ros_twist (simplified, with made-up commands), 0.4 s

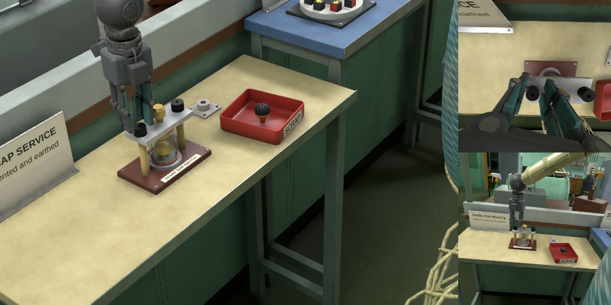R 745 152 142, 1 1 -100, -49 -87 -1, 31. Base. Camera 11 1174 918, 38 -72 -58, -90 -43 -6

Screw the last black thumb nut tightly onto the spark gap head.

twist: {linear: {x: -0.034, y: 0.008, z: 0.149}, angular: {x: 0.00, y: 0.00, z: 0.61}}
gripper: {position: 0.071}
cmd_vel: {linear: {x: 0.000, y: 0.000}, angular: {z: 0.000}}
